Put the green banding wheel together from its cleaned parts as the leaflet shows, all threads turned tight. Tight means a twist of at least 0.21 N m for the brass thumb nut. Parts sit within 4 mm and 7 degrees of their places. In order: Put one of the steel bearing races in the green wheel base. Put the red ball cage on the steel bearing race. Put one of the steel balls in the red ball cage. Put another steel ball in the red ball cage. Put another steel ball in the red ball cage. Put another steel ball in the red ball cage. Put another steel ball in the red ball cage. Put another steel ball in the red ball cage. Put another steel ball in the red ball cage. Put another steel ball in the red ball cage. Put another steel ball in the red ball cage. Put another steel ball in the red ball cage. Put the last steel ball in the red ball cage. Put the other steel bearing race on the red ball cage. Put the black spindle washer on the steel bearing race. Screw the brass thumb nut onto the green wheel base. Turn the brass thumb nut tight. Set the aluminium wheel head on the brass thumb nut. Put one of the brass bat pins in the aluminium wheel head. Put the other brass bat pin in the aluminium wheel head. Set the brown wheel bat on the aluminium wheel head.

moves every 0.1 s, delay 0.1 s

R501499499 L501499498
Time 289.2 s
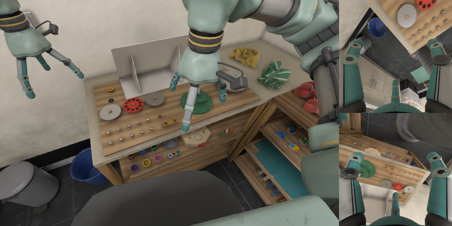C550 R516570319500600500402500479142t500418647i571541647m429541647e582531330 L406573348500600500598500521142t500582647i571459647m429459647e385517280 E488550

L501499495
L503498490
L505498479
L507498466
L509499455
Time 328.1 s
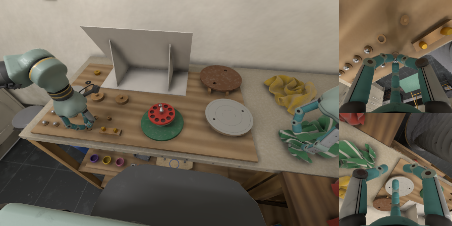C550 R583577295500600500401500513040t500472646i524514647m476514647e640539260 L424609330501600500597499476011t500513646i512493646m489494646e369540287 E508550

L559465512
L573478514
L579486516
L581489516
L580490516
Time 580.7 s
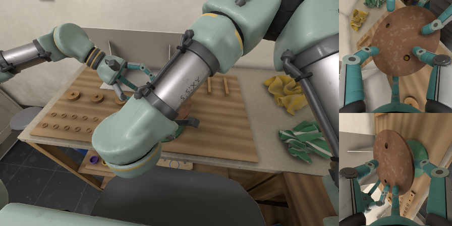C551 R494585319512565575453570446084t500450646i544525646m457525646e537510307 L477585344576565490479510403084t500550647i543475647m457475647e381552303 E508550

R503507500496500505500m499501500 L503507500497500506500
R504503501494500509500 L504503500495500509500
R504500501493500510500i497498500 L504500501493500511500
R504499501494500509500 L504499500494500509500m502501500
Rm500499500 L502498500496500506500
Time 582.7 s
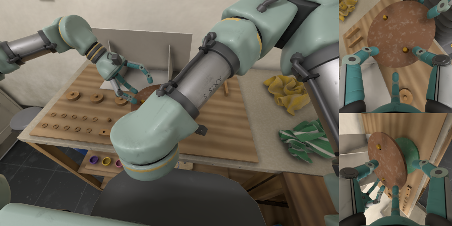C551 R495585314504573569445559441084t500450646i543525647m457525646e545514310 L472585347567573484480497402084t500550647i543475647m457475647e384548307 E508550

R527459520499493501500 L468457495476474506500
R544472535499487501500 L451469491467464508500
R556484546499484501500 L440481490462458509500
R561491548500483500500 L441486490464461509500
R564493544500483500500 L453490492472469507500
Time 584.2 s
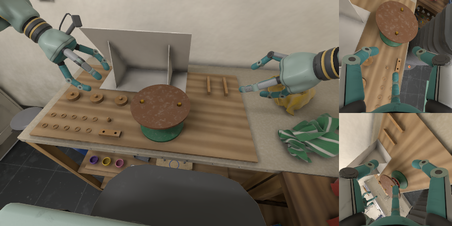C550 R565571339461573556493558419084t500450646i543525647m457525646e639537260 L443569344566573484546444431084t500550647i543475647m457475647e372540292 E508550

hold
hold
hold
R500499499
hold
hold
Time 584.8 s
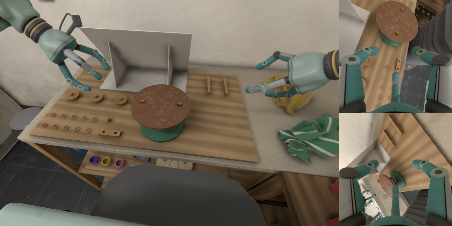C550 R568571339459573555495558419084t500450646i543525647m457525646e641538257 L443569344566573484546443431084t500550647i543475647m457475647e372540292 E508550

hold
R499500499
L499499499
hold
hold
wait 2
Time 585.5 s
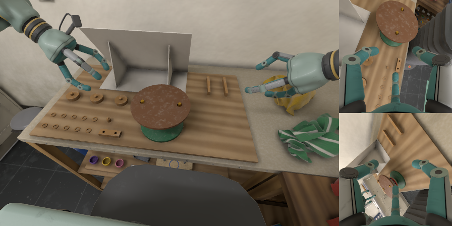C550 R568571339460573555495558419084t500450646i543525647m457525646e641538257 L443569344566573484546444431084t500550647i543475647m457475647e372540292 E508550

hold
hold
hold
hold
hold
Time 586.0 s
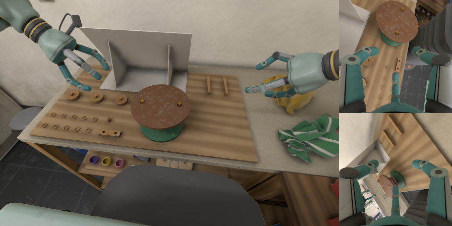C550 R568571339460573555495558419084t500450646i543525647m457525646e641538257 L443569344566573484546443431084t500550647i543475647m457475647e372540292 E508550

done
